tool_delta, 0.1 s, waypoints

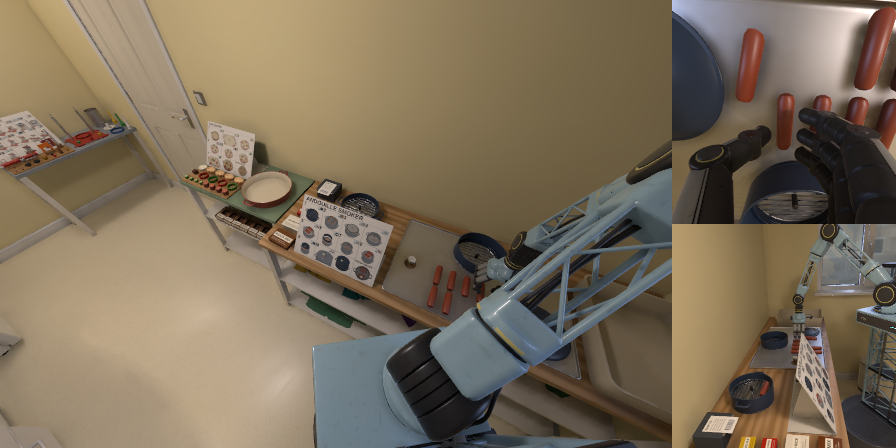R 626 859 426, -1 100 0, -88 0 47, 33, tips 0 -29 176, 30 27 178, 0 27 179, -30 27 178. Base. Camera 933, 0 74 67, 100 0 0

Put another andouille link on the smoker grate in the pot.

R497499534500500500505t500498500i500502500m500502500r500502500 B501500500
